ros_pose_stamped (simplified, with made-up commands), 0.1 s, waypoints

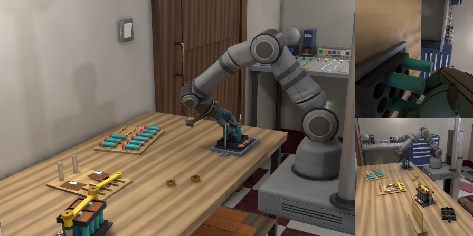R 352 -72 54, -70 0 -71, 1 -100 0, 9, tips 13 24 105, 13 53 106, 6 38 53. Base. Camera -227 1263 573, 50 -81 -30, -86 -52 -3
pose: {position: {x: 0.3525, y: -0.0723, z: 0.0542}, orientation: {x: -0.925, y: -0.004, z: 0.379, w: 0.001}}
gripper: {position: 0.0087}
thumb: {thumb_x: 0.0133, thumb_y: 0.0244, thumb_z: 0.1050}
index: {index_x: 0.0131, index_y: 0.0532, index_z: 0.1055}
middle: {middle_x: 0.0056, middle_y: 0.0381, middle_z: 0.0527}
base: {forward: 0.0000, left: 0.0000, turn_left: 0.000}

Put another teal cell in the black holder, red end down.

pose: {position: {x: 0.3524, y: -0.0724, z: 0.0639}, orientation: {x: -0.928, y: -0.003, z: 0.372, w: -0.001}}
gripper: {position: 0.0097}
thumb: {thumb_x: 0.0133, thumb_y: 0.0229, thumb_z: 0.1050}
index: {index_x: 0.0130, index_y: 0.0545, index_z: 0.1054}
middle: {middle_x: 0.0056, middle_y: 0.0376, middle_z: 0.0534}
base: {forward: 0.0004, left: -0.0006, turn_left: 0.000}
